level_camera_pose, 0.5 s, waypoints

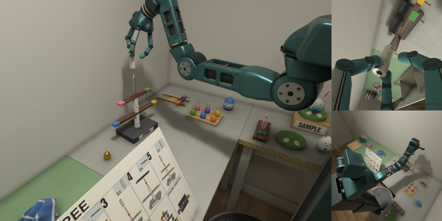R -125 242 834, -31 94 -17, 74 12 -66, 34, tips 0 -22 151, 28 16 152, -19 11 153. Base. Camera 617, 1 53 85, 100 -1 0
R469560459469594483574512434034t500500500i500500500m500500500 B500500500

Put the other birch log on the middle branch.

R471566453469593482574511434019t500504498m505497498
